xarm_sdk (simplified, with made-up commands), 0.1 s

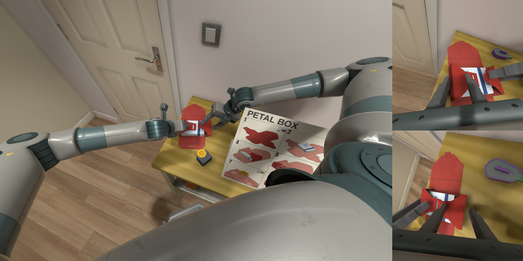R 521 -267 36, 32 36 -88, -37 -80 -46, 66. L 572 -138 37, 46 -49 -74, -40 -86 32, 44. Base. Head -22 55. Camera 120 -29 660, 52 -21 -83, -38 -93 0
right.set_servo_cartesian([520.8, -267.2, 36.1, -152.2, -7.1, -28.7])
right.set_gripper_position(438)
left.set_servo_cartesian([571.5, -137.5, 37.1, 156.5, -36.2, -10.6])
left.set_gripper_position(292)
base.move(0.0, 0.0, 0.0)
head.move(-22.3, 55.5)

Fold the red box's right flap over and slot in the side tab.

right.set_servo_cartesian([528.3, -252.0, 41.2, -154.2, -7.3, -28.5])
right.set_gripper_position(385)
left.set_servo_cartesian([571.5, -137.0, 31.1, 157.5, -35.8, -11.1])
left.set_gripper_position(284)
base.move(-0.1, -0.1, 0.0)
head.move(-22.2, 55.3)
